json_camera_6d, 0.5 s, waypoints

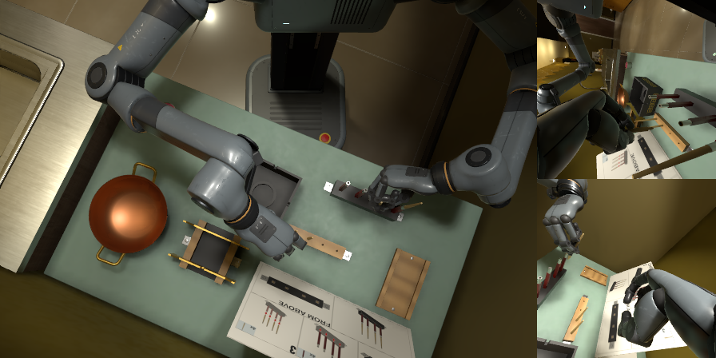R 25 114 865, 12 24 96, 75 61 -25, 4, tips 17 32 108, 25 60 109, 6 44 75, -13 40 67. L 241 52 932, -35 69 64, 86 51 -8, 0, tips 16 -38 122, 24 -55 125, 6 -50 124, -14 -43 57. Base. Camera 1159, 0 -16 -99
{"right": {"position": [0.025, 0.114, 0.865], "rotation": [0.648, -0.753, 0.114, 0.753, 0.610, -0.245], "gripper": 0.004, "thumb": [0.017, 0.032, 0.108], "index": [0.025, 0.060, 0.109], "middle": [0.006, 0.044, 0.075], "ring": [-0.013, 0.040, 0.067]}, "left": {"position": [0.241, 0.052, 0.932], "rotation": [0.382, -0.519, 0.764, 0.857, 0.509, -0.082], "gripper": 0.000, "thumb": [0.016, -0.038, 0.122], "index": [0.024, -0.055, 0.125], "middle": [0.006, -0.050, 0.124], "ring": [-0.014, -0.043, 0.057]}, "base": [0.000, 0.000, 0.000]}

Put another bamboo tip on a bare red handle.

{"right": {"position": [0.025, 0.114, 0.864], "rotation": [0.647, -0.753, 0.120, 0.754, 0.609, -0.246], "gripper": 0.004, "thumb": [0.016, 0.032, 0.107], "index": [0.025, 0.060, 0.109], "middle": [0.006, 0.044, 0.075], "ring": [-0.013, 0.040, 0.066]}, "left": {"position": [0.280, 0.040, 0.950], "rotation": [0.195, -0.514, 0.835, 0.926, 0.376, 0.016], "gripper": 0.000, "thumb": [0.018, -0.053, 0.117], "index": [0.023, -0.045, 0.121], "middle": [0.006, -0.047, 0.122], "ring": [-0.013, -0.043, 0.056]}, "base": [0.000, 0.000, 0.000]}
